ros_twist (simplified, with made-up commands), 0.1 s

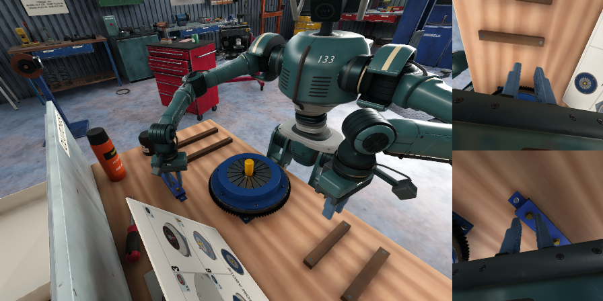R 580 -177 61, 0 1 -100, 80 -60 0, 22. L 418 283 191, 1 0 -100, 97 -22 1, 22. Base. Camera 777 347 593, -52 -61 -60, -74 68 -5

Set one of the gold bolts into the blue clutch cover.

right_twist: {linear: {x: 0.000, y: 0.000, z: 0.000}, angular: {x: 0.00, y: 0.00, z: 0.00}}
right_gripper: {position: 0.022}
left_twist: {linear: {x: 0.001, y: 0.019, z: -0.035}, angular: {x: -0.02, y: 0.00, z: 0.25}}
left_gripper: {position: 0.022}
cmd_vel: {linear: {x: 0.000, y: 0.000}, angular: {z: 0.00}}
